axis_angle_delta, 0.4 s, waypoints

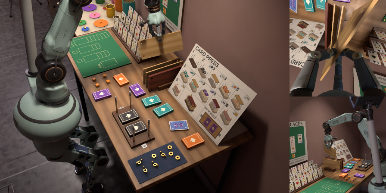R 525 -33 261, 11 -21 -97, 36 92 -16, 0, tips 0 -11 145, 6 5 144, -4 5 145. Base. Camera -105 -1112 1079, 32 63 -71, 89 -45 0

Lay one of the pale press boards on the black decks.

position: -0.9 -1.3 -0.3; rotation: 0.02 -0.57 -0.82 29.7; gripper: 3.4; thumb: 0.0 2.8 -2.0; index: -3.0 -1.9 -2.8; middle: 3.0 -2.0 -3.1
base: 0.0 0.0 0.0
